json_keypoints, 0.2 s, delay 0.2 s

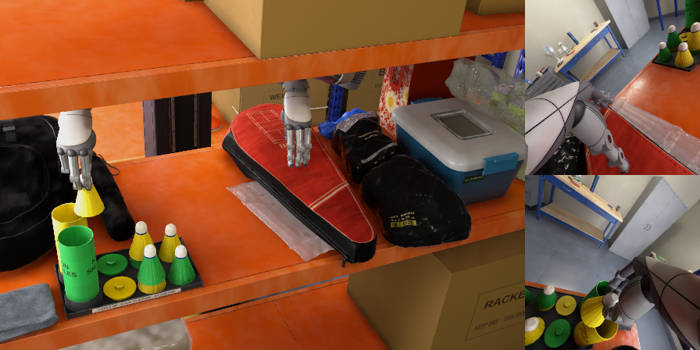R 697 -607 271, 6 -3 -100, 86 -50 7, 19, tips 15 30 134, 25 65 135, 7 64 136, -11 46 60. L 680 -64 186, 0 0 -100, -92 40 0, 104, tips 9 10 133, 25 -112 135, 6 -113 135, -11 -113 131. Base. Camera 1847 -939 1064, -69 47 -55, 53 84 5
{"right": {"points": [689.8, -602.9, 391.1, 680.6, -596.9, 270.0, 713.9, -616.3, 272.7], "thumb": [15.2, 29.6, 133.7], "index": [25.2, 65.1, 135.2], "middle": [6.7, 63.8, 135.7], "ring": [-11.4, 46.2, 60.2]}, "left": {"points": [680.0, -63.6, 306.4, 623.0, -38.9, 186.5, 736.3, -88.5, 186.2], "thumb": [8.8, 10.0, 133.1], "index": [24.9, -112.4, 134.9], "middle": [6.5, -112.6, 135.3], "ring": [-11.4, -113.2, 131.3]}, "base": [0.0, 0.0, 0.000]}

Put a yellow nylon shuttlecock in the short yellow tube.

{"right": {"points": [667.2, -642.4, 387.2, 664.0, -639.9, 266.6, 684.9, -652.1, 268.3], "thumb": [15.1, 37.5, 132.0], "index": [25.2, 62.0, 134.1], "middle": [6.7, 59.7, 133.7], "ring": [-11.6, 46.4, 60.1]}, "left": {"points": [679.8, -63.5, 306.6, 622.7, -38.8, 186.8, 736.0, -88.4, 186.5], "thumb": [8.8, 9.9, 133.1], "ring": [-11.4, -113.3, 131.3]}, "base": [-0.2, 0.0, 0.000]}
